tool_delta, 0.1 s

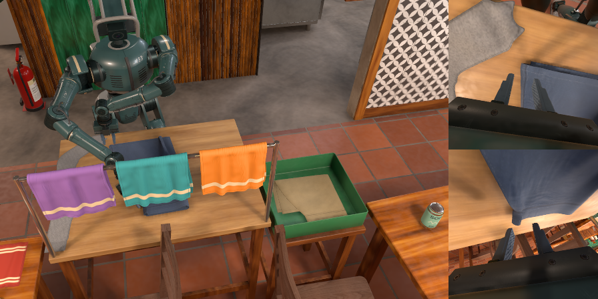R -322 1383 1118, 52 73 -44, 78 -19 60, 35. L -537 1388 1496, -2 100 0, 98 2 21, 36. Base. Camera 2242, 1 69 72, 100 -1 0

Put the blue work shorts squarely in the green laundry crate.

R498501469502502501504 L486508476500500500503
